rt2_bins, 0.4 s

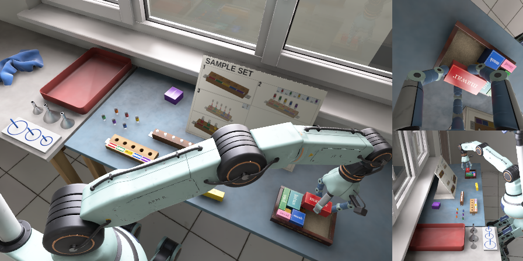R 340 -549 60, -17 3 -98, 0 100 3, 42, tips 0 -28 146, 27 15 146, -25 15 147. Base. Camera -130 -317 830, 57 24 -78, 41 -91 2

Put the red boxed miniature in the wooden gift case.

0 129 128 125 128 128 128 206 128 128 128 128 128 128 128 128 128 128 128 128
